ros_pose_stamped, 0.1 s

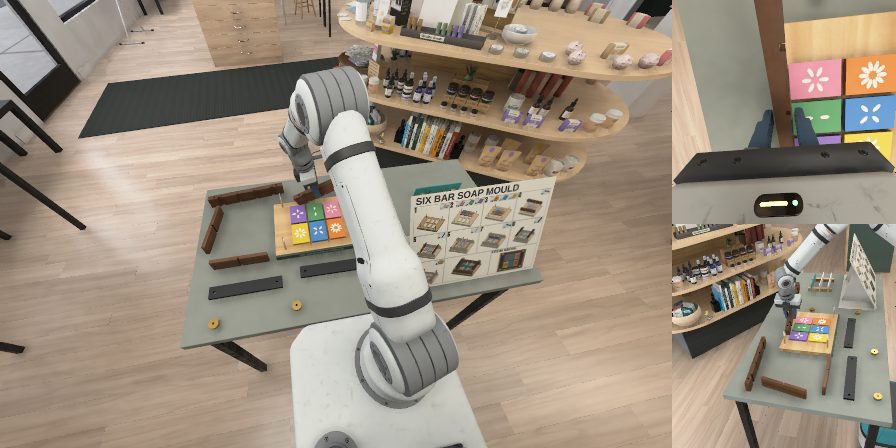R 641 91 903, 0 -25 -97, -100 0 0, 28. Base. Camera -3 137 1563, 59 -11 -80, -18 -98 0
pose: {position: {x: 0.6413, y: 0.0910, z: 0.9033}, orientation: {x: 0.702, y: -0.702, z: 0.089, w: 0.086}}
gripper: {position: 0.0278}
base: {forward: 0.0000, left: 0.0000, turn_left: 0.000}

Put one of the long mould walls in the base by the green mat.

pose: {position: {x: 0.6416, y: 0.0743, z: 0.9152}, orientation: {x: 0.696, y: -0.696, z: 0.127, w: 0.126}}
